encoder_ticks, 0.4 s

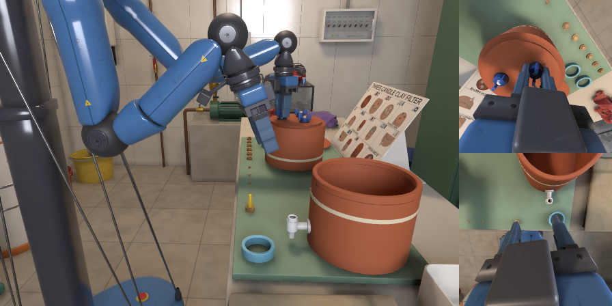R joints 15 -2 136 1 -113 -9, 426 -301 1028, 34 -7 -94, -9 -100 4, 62. L joints -13 36 76 0 -112 -152, 617 91 997, 0 0 -100, -26 97 0, 25. Torso joints 744. Base. Camera 216 -897 1223, 20 92 -33, 98 -22 -1
2216,2022,3594,2064,760,1944,62,1900,2455,2915,2049,777,319,25,744,0,0,2048

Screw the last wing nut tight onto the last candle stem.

2216,2022,3595,2064,760,1944,62,1899,2453,2917,2049,776,138,48,744,0,0,2048
